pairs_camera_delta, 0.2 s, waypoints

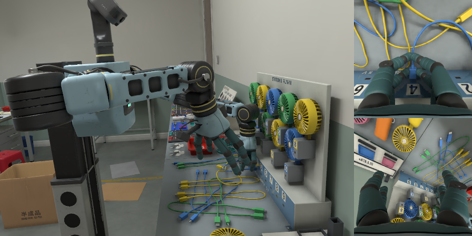R 111 99 674, 34 86 38, -56 -14 81, 112, tips 19 -66 131, 19 66 131, -19 66 131, -19 -66 131. L 278 195 1086, 3 97 23, 2 -23 97, 0, tips 19 1 130, 19 -7 132, -19 -13 131, -19 13 131. Base. Camera 1288, -7 -97 -22

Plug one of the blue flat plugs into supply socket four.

R: position x=+2 y=+2 z=+0 rotation rx=+0.1 ry=-0.1 rz=+0.0 index index_x=+0 index_y=+0 index_z=+0 ring ring_x=+0 ring_y=+0 ring_z=+0 | L: position x=+6 y=+2 z=+0 rotation rx=+0.0 ry=+0.0 rz=-0.2 thumb thumb_x=+0 thumb_y=-32 thumb_z=-25 index index_x=+0 index_y=+47 index_z=-47 middle middle_x=+0 middle_y=+46 middle_z=-40 ring ring_x=+0 ring_y=-46 ring_z=-40 | base forward=+0 left=+0 turn_left=+0.0
